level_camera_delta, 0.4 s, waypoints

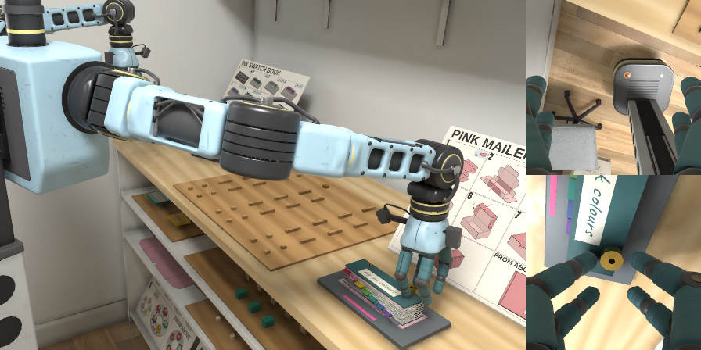R 287 471 708, 6 100 -5, 67 0 75, 27, tips 18 -21 131, 19 22 131, -19 21 131, -19 -21 131. L -363 301 1320, 0 100 0, 79 0 -62, 112, tips 19 66 131, 19 -66 131, -19 -66 131, -19 66 131. Base. Camera 538, 1 36 93, 100 -4 0

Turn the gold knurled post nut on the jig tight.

R503500518501374500499t500500500i500500500m500499500r500500500 L500500500500500500500 B500500500
